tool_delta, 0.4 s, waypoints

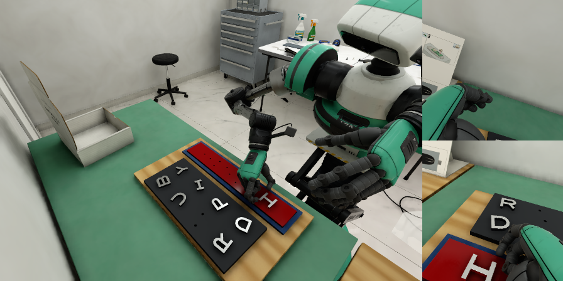R 149 530 406, 33 88 -35, -73 0 -69, 30, tips 16 16 107, 16 77 107, 6 43 74, -10 39 65, -22 39 58. L 187 268 278, -74 58 34, 40 -4 92, 96, tips 15 12 123, 21 -106 124, 4 -106 125, -13 -107 122, -28 -104 102. Camera 573, 0 62 79, 100 1 0

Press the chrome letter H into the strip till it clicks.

R518526509499500500499t500500500i500500500m500500500r500501501l500500501 L500500500
